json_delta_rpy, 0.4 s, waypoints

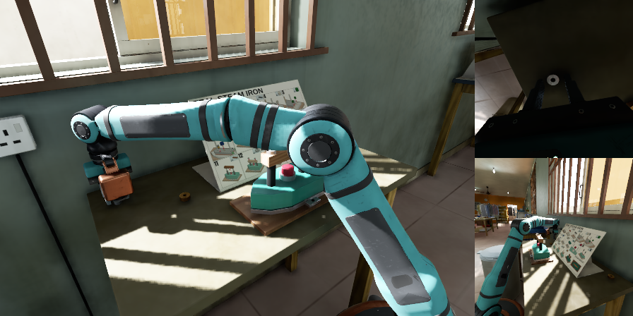R 634 644 21, 0 0 -100, 15 -99 0, 40. Camera -101 584 448, 82 -37 -44, -43 -90 -5

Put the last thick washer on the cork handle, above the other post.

{"arm": {"position": {"x": -0.2, "y": 0.1, "z": -8.8}, "rotation": {"roll": 0.1, "pitch": 0.0, "yaw": 0.0}}}
